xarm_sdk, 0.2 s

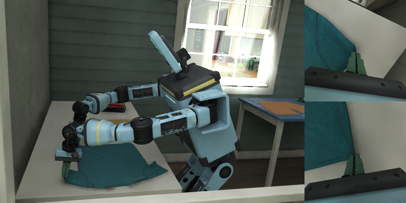R 653 -152 833, 9 1 -100, 99 6 9, 3. L 705 210 839, 16 1 -99, 98 7 16, 2. Base. Camera 654 1421 1514, -26 -93 -26, -97 24 8
right.set_servo_cartesian([652.6, -152.4, 832.5, 174.9, -0.1, 93.7])
right.set_gripper_position(24)
left.set_servo_cartesian([705.4, 210.5, 838.9, 170.7, 0.1, 94.3])
left.set_gripper_position(15)
base.move(0.0, 0.0, 0.0)

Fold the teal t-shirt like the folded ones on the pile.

right.set_servo_cartesian([645.2, -153.0, 837.8, 172.4, -0.2, 93.8])
right.set_gripper_position(46)
left.set_servo_cartesian([688.4, 208.5, 854.7, 168.8, 0.0, 94.6])
left.set_gripper_position(4)
base.move(0.0, 0.1, 0.0)
